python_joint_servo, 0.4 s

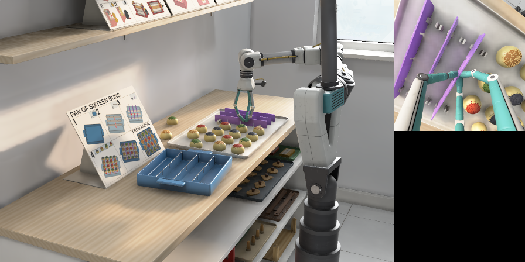R joints 118 69 -115 105 96 -84 -63, 555 -441 38, 0 0 -100, -13 99 0, 2, tips 0 -9 199, 6 4 199, -4 4 199. Torso joints 285. Base. Camera -609 1709 821, 53 -79 -33, -83 -55 0
arm.servo_j([2.057, 1.209, -2.007, 1.837, 1.681, -1.473, -1.106])
arm.gripper.move(0.002)
arm.move_thumb(0.000, -0.009, 0.199)
arm.move_index(0.006, 0.004, 0.199)
arm.move_middle(-0.004, 0.004, 0.199)
torso.move(0.285)
base.move(0.000, 0.000, 0.000)

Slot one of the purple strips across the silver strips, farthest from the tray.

arm.servo_j([2.129, 1.196, -1.944, 1.837, 1.742, -1.590, -1.087])
arm.gripper.move(0.015)
arm.move_thumb(0.000, 0.008, 0.193)
arm.move_index(-0.014, -0.008, 0.190)
arm.move_middle(0.014, -0.008, 0.190)
